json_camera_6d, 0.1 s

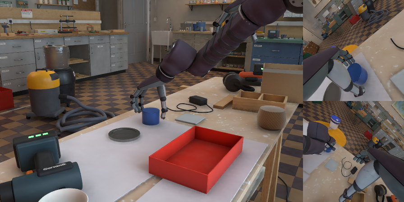R 288 -215 957, -1 96 27, -83 -16 54, 114, tips 15 -24 137, 21 109 141, 4 109 141, -13 110 136, -28 111 118. L 2 39 1000, -5 95 31, 79 23 -57, 82, tips 15 6 140, 21 -91 140, 4 -92 141, -12 -92 136, -27 -94 121. Camera 1084, 1 -96 -27
{"right": {"position": [0.288, -0.215, 0.957], "rotation": [-0.562, 0.223, -0.796, -0.827, -0.158, 0.540], "gripper": 0.114, "thumb": [0.015, -0.024, 0.137], "index": [0.021, 0.109, 0.141], "middle": [0.004, 0.109, 0.141], "ring": [-0.013, 0.110, 0.136], "little": [-0.028, 0.111, 0.118]}, "left": {"position": [0.002, 0.039, 1.000], "rotation": [0.613, -0.214, 0.760, 0.788, 0.225, -0.572], "gripper": 0.082, "thumb": [0.015, 0.006, 0.140], "index": [0.021, -0.091, 0.140], "middle": [0.004, -0.092, 0.141], "ring": [-0.012, -0.092, 0.136], "little": [-0.027, -0.094, 0.121]}}

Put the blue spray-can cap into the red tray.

{"right": {"position": [0.288, -0.215, 0.957], "rotation": [-0.562, 0.223, -0.797, -0.827, -0.159, 0.539], "gripper": 0.114, "thumb": [0.015, -0.024, 0.137], "index": [0.021, 0.109, 0.141], "middle": [0.004, 0.109, 0.141], "ring": [-0.013, 0.110, 0.136], "little": [-0.028, 0.111, 0.118]}, "left": {"position": [0.002, 0.047, 1.002], "rotation": [0.613, -0.215, 0.760, 0.788, 0.227, -0.572], "gripper": 0.083, "thumb": [0.015, 0.007, 0.139], "index": [0.021, -0.091, 0.140], "middle": [0.004, -0.091, 0.141], "ring": [-0.012, -0.092, 0.136], "little": [-0.027, -0.095, 0.121]}}
